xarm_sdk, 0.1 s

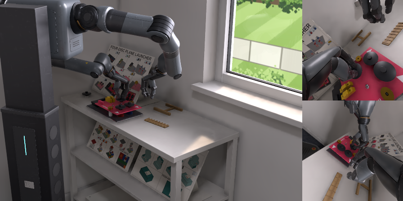R 365 -355 139, 0 0 -100, 45 89 0, 21, tips 17 28 124, 25 66 125, 6 65 124, -13 40 66. L 434 -178 91, -1 3 -100, -77 64 2, 8, tips 16 -33 124, 24 -57 125, 6 -57 125, -13 -42 58. Base. Camera -1543 -1036 849, 89 31 -34, 33 -94 0
right.set_servo_cartesian([365.4, -355.2, 138.9, 179.8, -0.2, 153.4])
right.set_gripper_position(185)
right.move_thumb(16.9, 28.1, 123.8)
right.move_index(25.2, 65.8, 124.8)
right.move_middle(5.6, 65.2, 124.2)
right.move_ring(-13.1, 40.1, 66.4)
left.set_servo_cartesian([433.8, -177.7, 90.5, 178.6, 0.8, -130.0])
left.set_gripper_position(70)
left.move_thumb(16.4, -32.8, 123.7)
left.move_index(24.4, -57.2, 124.9)
left.move_middle(5.6, -57.1, 124.7)
left.move_ring(-13.4, -41.9, 58.0)
base.move(0.0, 0.0, 0.0)

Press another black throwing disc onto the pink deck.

right.set_servo_cartesian([365.4, -355.2, 139.0, 179.8, -0.2, 153.4])
right.set_gripper_position(186)
right.move_thumb(16.9, 28.2, 123.8)
right.move_index(25.5, 66.1, 124.8)
right.move_middle(5.6, 65.3, 124.2)
right.move_ring(-13.1, 40.1, 66.6)
left.set_servo_cartesian([433.9, -177.9, 86.4, 178.6, 0.8, -130.0])
left.set_gripper_position(0)
left.move_thumb(17.3, -39.0, 121.7)
left.move_index(24.4, -55.9, 124.5)
left.move_middle(5.6, -52.4, 122.8)
left.move_ring(-13.2, -41.2, 58.8)
